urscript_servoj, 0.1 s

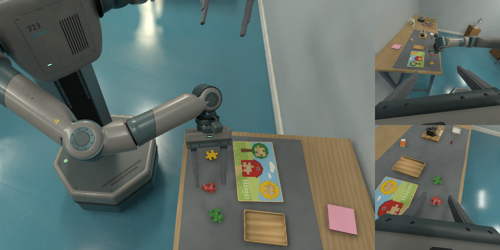R joints 70 -13 -78 68 -152 109 103, 695 119 832, 50 -35 -79, -57 -82 0, 71. L joints -28 67 64 124 -58 80 -8, 405 430 1083, 49 -68 -55, -64 -71 30, 128. Torso joints 632. Camera 920 -164 1602, -45 39 -81, 65 76 0
servoj([1.2167, -0.2208, -1.3572, 1.1845, -2.6455, 1.8949, 1.7982]) # right
rq_move(114) # right
servoj([-0.4915, 1.1702, 1.1225, 2.1640, -1.0185, 1.4040, -0.1350]) # left
rq_move(0) # left
set_torso([0.632])

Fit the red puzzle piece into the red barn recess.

servoj([1.2259, -0.2207, -1.4006, 1.1555, -2.6128, 1.8534, 1.8184]) # right
rq_move(130) # right
